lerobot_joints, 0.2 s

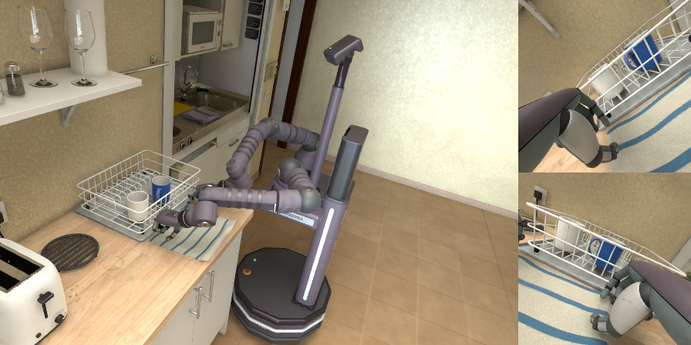R joints -57 82 37 58 75 -73 -63, 365 495 22, 29 27 -92, 95 -1 30, 15, tips 16 21 140, 15 66 140, 6 35 79, -9 32 70, -22 31 63. L joints -52 -61 -79 100 -45 36 -42, 366 720 40, 34 2 -94, -94 0 -34, 18, tips 15 -18 140, 15 -65 141, 7 -35 80, -9 -32 70, -22 -32 62. Torso joints 529. Camera -257 1586 933, 28 -83 -48, -91 -39 15
{"right_j1.pos": -56.9, "right_j2.pos": 81.7, "right_j3.pos": 37.2, "right_j4.pos": 57.7, "right_j5.pos": 75.2, "right_j6.pos": -73.1, "right_j7.pos": -62.9, "right_grip.pos": 13, "right_thumb_x.pos": 16.2, "right_thumb_y.pos": 20.8, "right_thumb_z.pos": 139.7, "right_index_x.pos": 15.0, "right_index_y.pos": 65.9, "right_index_z.pos": 140.4, "right_middle_x.pos": 6.3, "right_middle_y.pos": 35.0, "right_middle_z.pos": 79.4, "right_ring_x.pos": -9.1, "right_ring_y.pos": 32.0, "right_ring_z.pos": 69.8, "right_little_x.pos": -22.2, "right_little_y.pos": 31.4, "right_little_z.pos": 62.8, "left_j1.pos": -52.5, "left_j2.pos": -61.5, "left_j3.pos": -79.2, "left_j4.pos": 100.1, "left_j5.pos": -45.3, "left_j6.pos": 36.4, "left_j7.pos": -41.8, "left_grip.pos": 15, "left_thumb_x.pos": 15.1, "left_thumb_y.pos": -17.9, "left_thumb_z.pos": 139.6, "left_index_x.pos": 15.2, "left_index_y.pos": -65.5, "left_index_z.pos": 140.8, "left_middle_x.pos": 6.9, "left_middle_y.pos": -35.4, "left_middle_z.pos": 80.0, "left_ring_x.pos": -8.9, "left_ring_y.pos": -32.4, "left_ring_z.pos": 70.2, "left_little_x.pos": -22.1, "left_little_y.pos": -31.9, "left_little_z.pos": 62.4, "t1.pos": 528.7}

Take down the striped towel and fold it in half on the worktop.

{"right_j1.pos": -57.2, "right_j2.pos": 81.5, "right_j3.pos": 37.1, "right_j4.pos": 58.7, "right_j5.pos": 75.2, "right_j6.pos": -73.6, "right_j7.pos": -62.1, "right_grip.pos": 16, "right_thumb_x.pos": 14.2, "right_thumb_y.pos": 17.3, "right_thumb_z.pos": 139.7, "right_index_x.pos": 14.8, "right_index_y.pos": 66.7, "right_index_z.pos": 140.6, "right_middle_x.pos": 6.1, "right_middle_y.pos": 34.6, "right_middle_z.pos": 79.3, "right_ring_x.pos": -9.1, "right_ring_y.pos": 32.0, "right_ring_z.pos": 69.9, "right_little_x.pos": -22.2, "right_little_y.pos": 31.4, "right_little_z.pos": 62.9, "left_j1.pos": -52.5, "left_j2.pos": -61.4, "left_j3.pos": -79.2, "left_j4.pos": 100.1, "left_j5.pos": -45.3, "left_j6.pos": 36.4, "left_j7.pos": -41.7, "left_grip.pos": 15, "left_thumb_x.pos": 15.8, "left_thumb_y.pos": -17.3, "left_thumb_z.pos": 139.9, "left_index_x.pos": 15.2, "left_index_y.pos": -65.3, "left_index_z.pos": 140.8, "left_middle_x.pos": 6.2, "left_middle_y.pos": -35.3, "left_middle_z.pos": 79.3, "left_ring_x.pos": -8.9, "left_ring_y.pos": -32.3, "left_ring_z.pos": 70.0, "left_little_x.pos": -22.1, "left_little_y.pos": -31.9, "left_little_z.pos": 62.5, "t1.pos": 528.6}
